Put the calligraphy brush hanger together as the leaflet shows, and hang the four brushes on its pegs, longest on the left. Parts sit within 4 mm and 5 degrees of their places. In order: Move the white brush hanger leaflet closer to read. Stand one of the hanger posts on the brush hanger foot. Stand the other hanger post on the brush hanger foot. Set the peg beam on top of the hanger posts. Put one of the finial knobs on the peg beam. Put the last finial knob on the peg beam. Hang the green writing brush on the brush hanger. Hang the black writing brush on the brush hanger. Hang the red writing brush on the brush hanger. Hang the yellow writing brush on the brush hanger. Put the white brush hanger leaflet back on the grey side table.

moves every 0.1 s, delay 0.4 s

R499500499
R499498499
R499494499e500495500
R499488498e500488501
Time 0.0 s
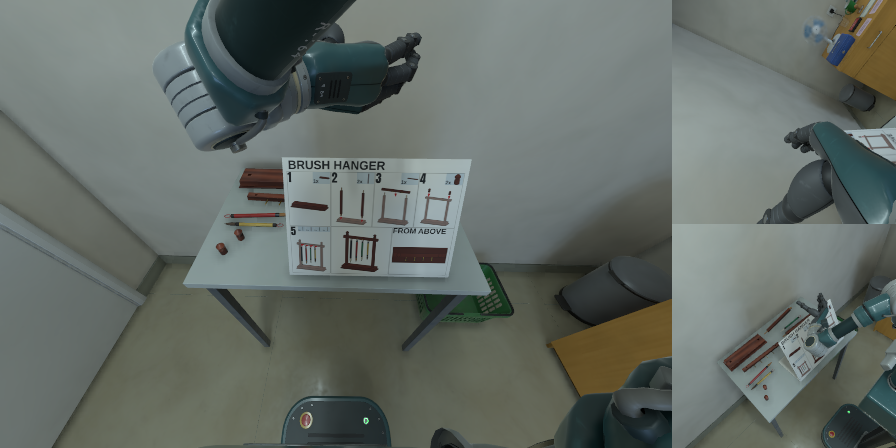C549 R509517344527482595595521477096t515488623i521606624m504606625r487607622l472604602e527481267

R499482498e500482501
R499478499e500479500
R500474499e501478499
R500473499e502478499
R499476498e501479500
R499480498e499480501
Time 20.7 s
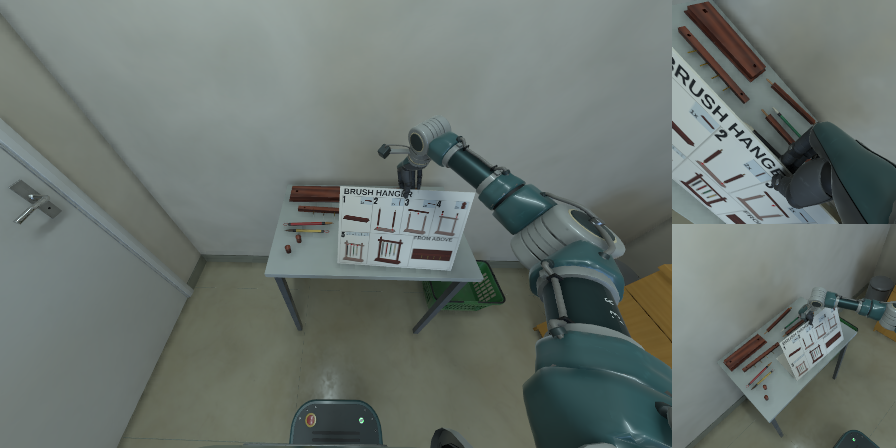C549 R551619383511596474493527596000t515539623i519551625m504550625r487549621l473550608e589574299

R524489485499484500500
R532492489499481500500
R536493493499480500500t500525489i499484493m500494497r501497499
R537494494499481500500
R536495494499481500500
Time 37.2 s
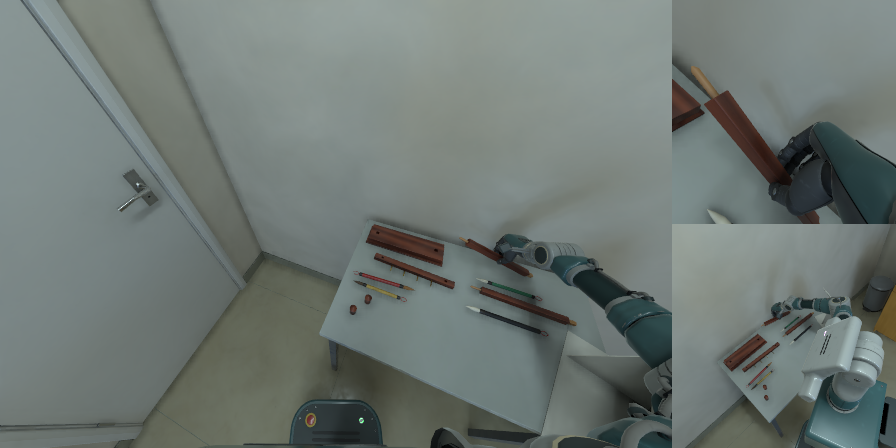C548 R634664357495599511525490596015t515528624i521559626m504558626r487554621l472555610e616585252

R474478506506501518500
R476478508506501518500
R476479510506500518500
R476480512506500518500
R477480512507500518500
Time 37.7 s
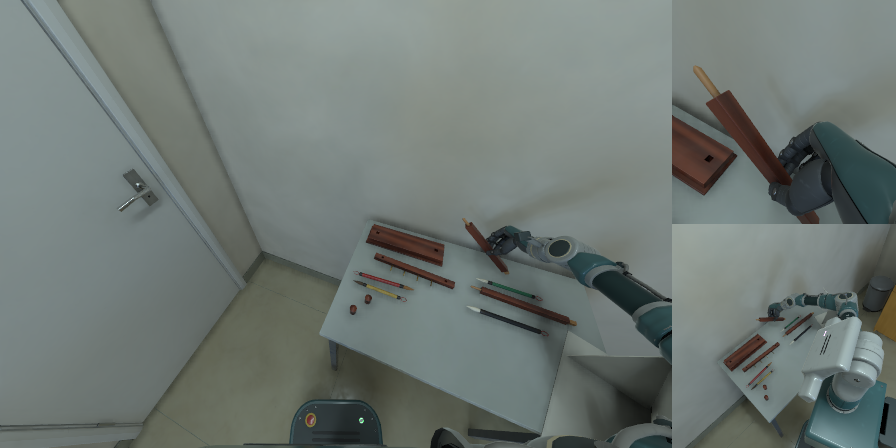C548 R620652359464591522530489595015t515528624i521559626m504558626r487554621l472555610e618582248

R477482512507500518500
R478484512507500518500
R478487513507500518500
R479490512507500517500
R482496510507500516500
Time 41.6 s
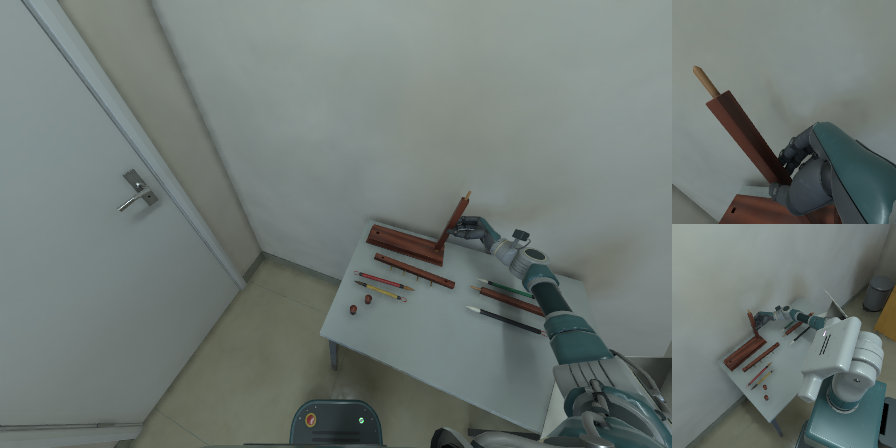C549 R595646373417536541540489591015t515528624i521559626m504558625r487554621l472555610e600611255

R499509500
R498507499
hold
R499501498
hold
hold
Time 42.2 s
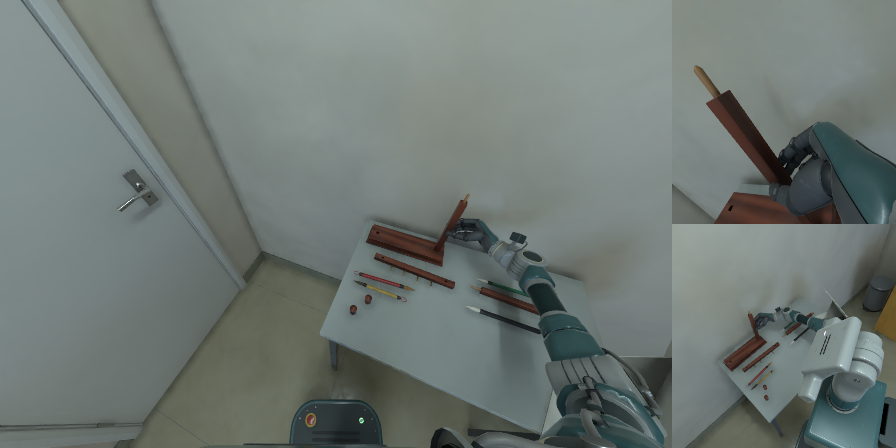C549 R595650373417536541540489591015t515529624i521559626m504558625r487554621l472555610e598612257

Rt500510497i500494498m500496498
R498500499t500503499i500498499m500499499
Rt500499500i500501500m500501500r500501500
Rt500499500r500502500l500502500
Rt500498500i500502500m500502500r500503500l500503500
Rt500498500i500502500m500503500r500503500l500504500
R499498499t500495500i500507500m500507500r500507500l500507500
Ri500509500m500509500r500510500l500509500
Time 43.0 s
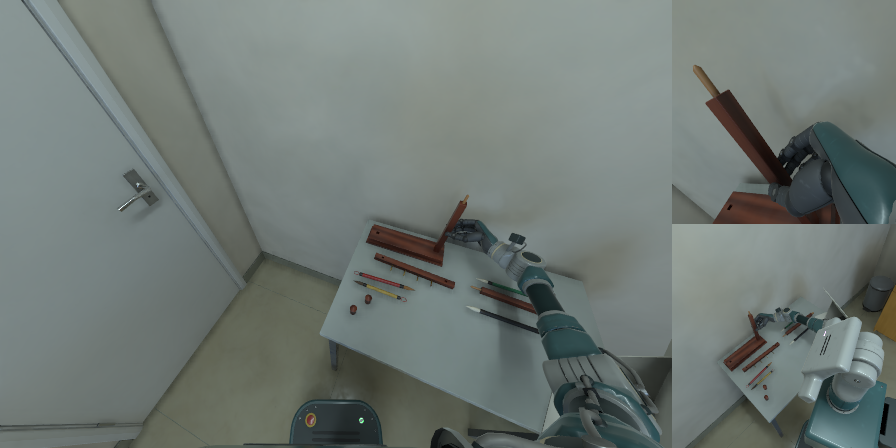C549 R595650373417536541540489591018t516527624i521561626m504559625r487554621l472555610e598613258

Rt500498500m500508500r500510500l499512500
Rr500509500l500508500
Ri500501500l500506499
hold
hold
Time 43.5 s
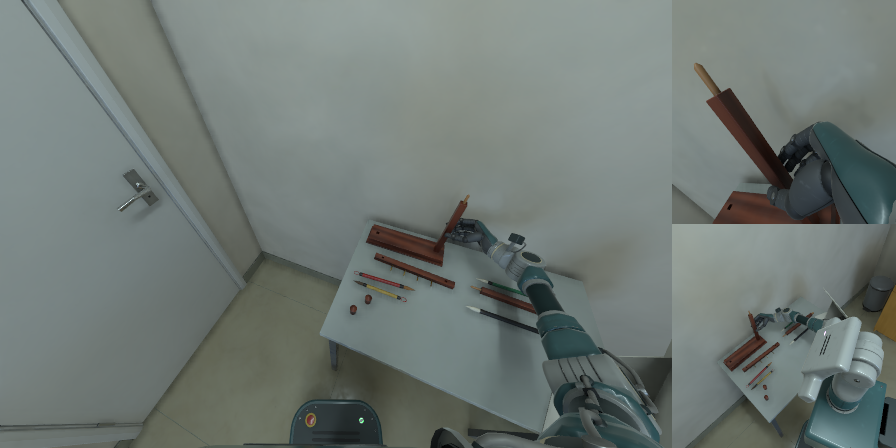C549 R595650373417536541540489591031t515522624i521568626m504567625r487564621l472565610e598613257

Rl500501500
hold
hold
R505496495
R512493491
R521488485499500497500
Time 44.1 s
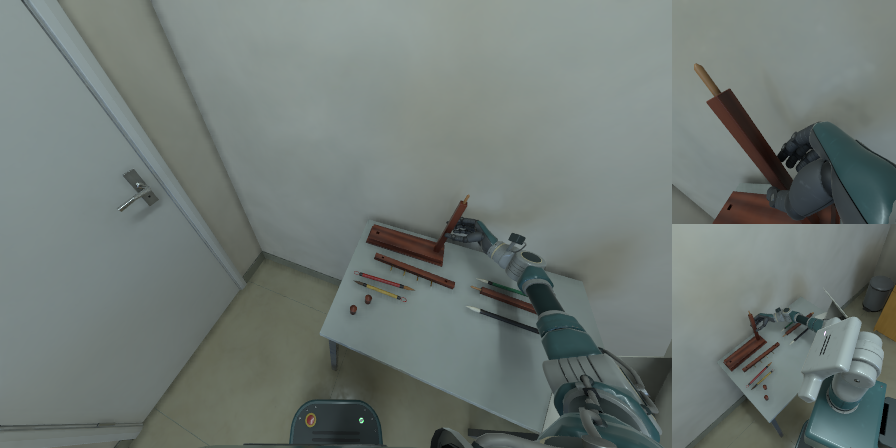C549 R595650373417536541540489591033t515523624i521571626m504571625r487571621l472573609e598613257

R526485479498500494500i500501500m500501500r500501500l500501500
R529484470497499489500
R528486463495498485500e529469469
R526488460494497483500
R523491461493497483500
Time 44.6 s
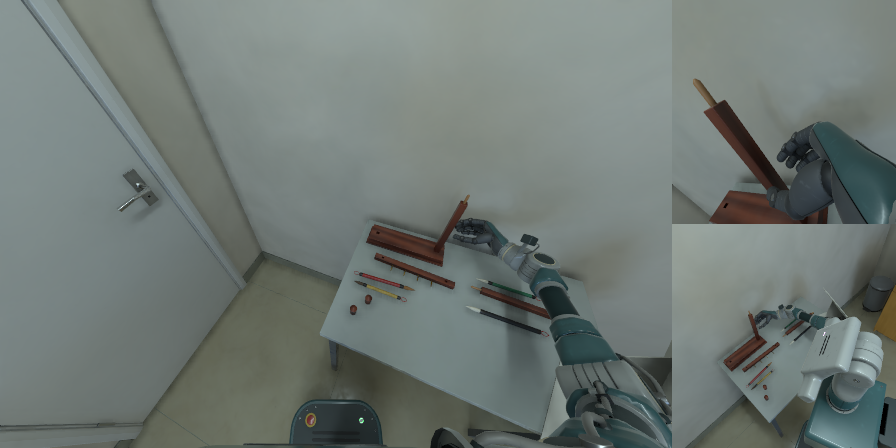C549 R604646368418540541540489591033t515523624i521571626m504571625r487571621l472573609e603609252

R519496464492496483500
R518500467492496483500
R517504471491496484500
R517507474490497485500
R517510477490498485500
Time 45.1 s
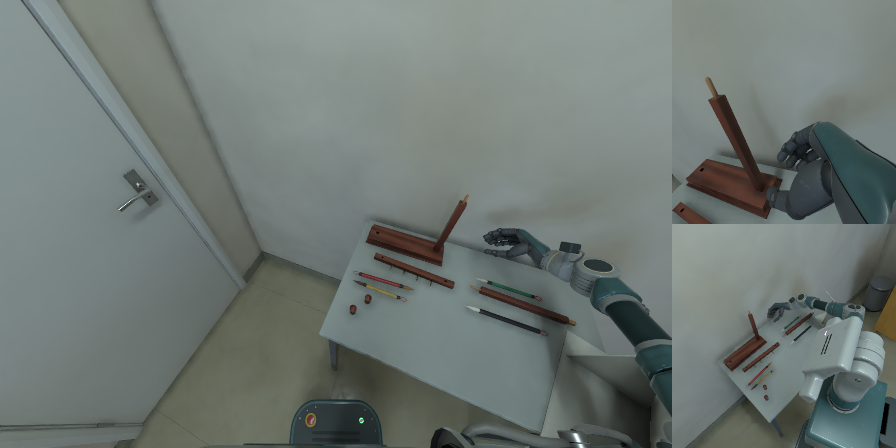C548 R618643349433567532533489594034t515523624i521572626m504571625r487572621l472574609e616591236

R518513479490498484500
R519515481489499484500
R520517483489500484500
R522520485490501484500
R525522486492502483500
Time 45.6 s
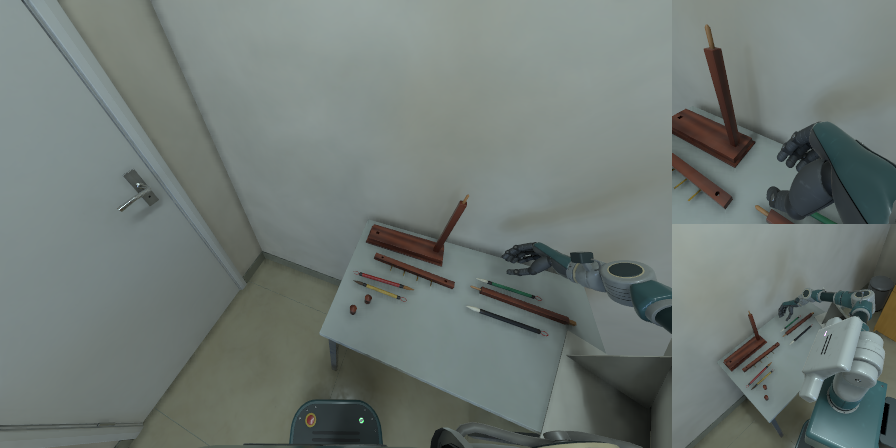C548 R628649335454587515526497596034t515523624i521572626m504571625r487572621l472574609e621575233

R527523486494503482500
R528523485497504482500
R527523484499504482500
R524523484501503483500
R516524488501502486500
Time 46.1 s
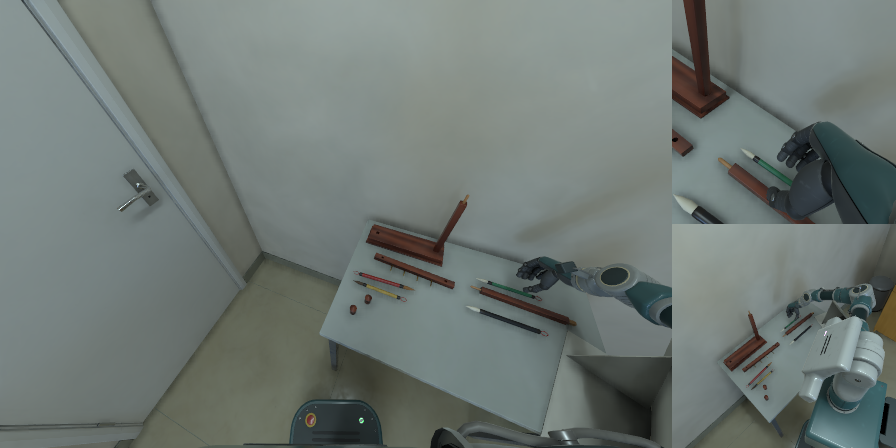C548 R642661327481598500529505596034t515523624i521572626m504571625r487572621l472574609e622571235

R508524492501501490500
R502520496500500494500e495519501
R499514497
R498506499500500498500
hold
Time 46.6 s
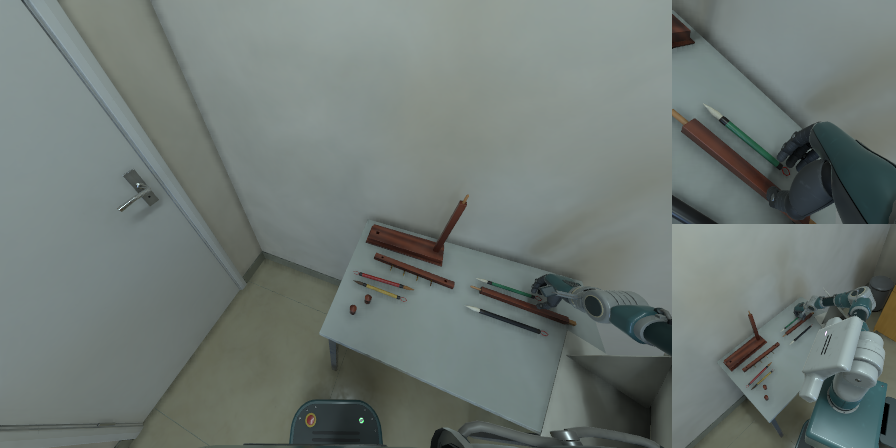C548 R654674321507600501534497594034t515523624i521572626m504571625r487572621l472574609e621577235

hold
hold
hold
hold
R497499498
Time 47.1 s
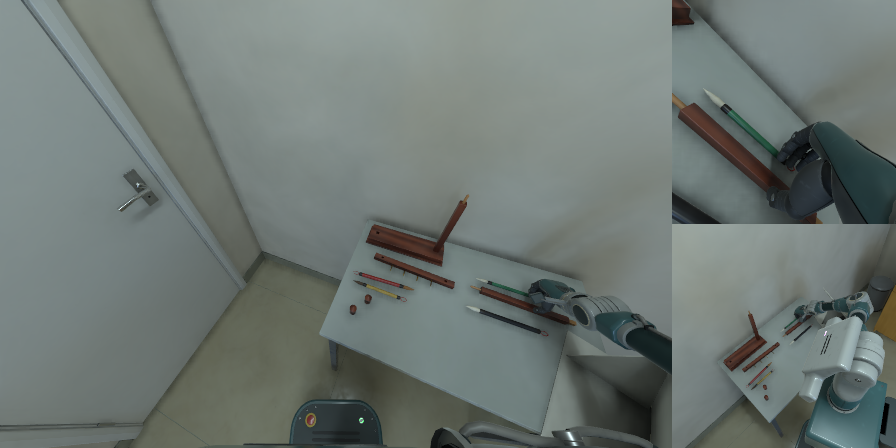C548 R654678321510600500534496594034t515523624i521572626m504571625r487572621l472574609e620581235

R497498498
R497498498
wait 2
R498503498
R498508497
R497513497
R497515498
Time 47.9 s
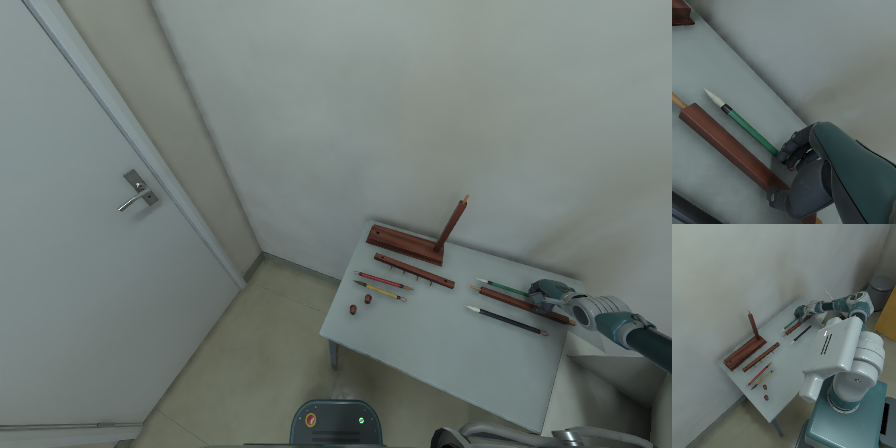C548 R654678321510600500534496594034t515523624i521572626m504571625r487572621l472574609e620580235

R497513499
R498509499
R498504498
hold
hold
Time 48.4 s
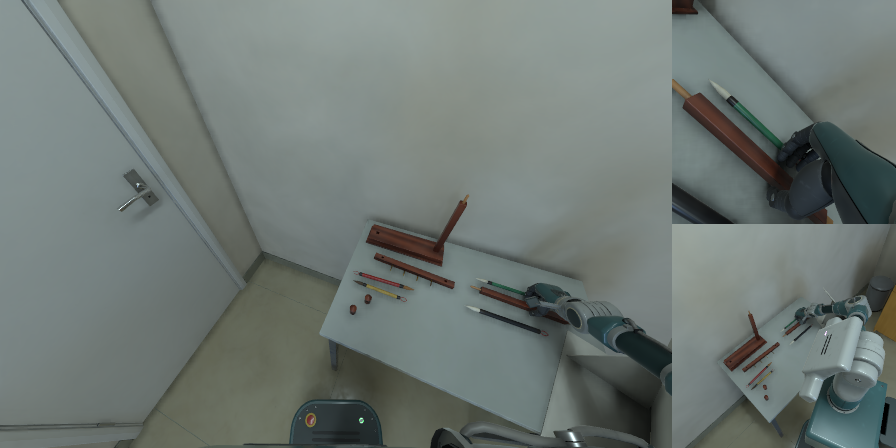C548 R654685321510600500534496594034t515523624i521572626m504571625r487572621l472574609e618586236

Rt499502500i500496500m500497500r500498500l500497500
Rt499504500i500494500m500495500r500496500l500495500
Ri500494500l500495500
Rt500505500i500494500m500495500r500496500l500495500
Rt500505500i500494500m500495500r500496500l500495500
Rt500505500i500494500m500495500r500496500l500495500
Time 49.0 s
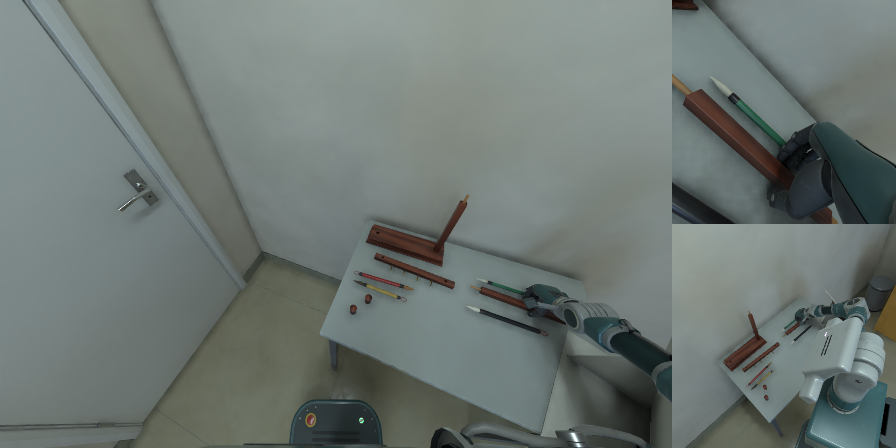C548 R655686321510600500534496594032t515523624i521570626m504570625r487571621l472573609e618587237

Rt500506500m500495500r500496500l500495500
Rt500507499i500500499m500495500r500496500l500495500
Rt500508499m500495500r500496500l500495500
Rt500503499m500495500r500496500l500495500
Rt500505499i500499500m500499500r500494500l500496500
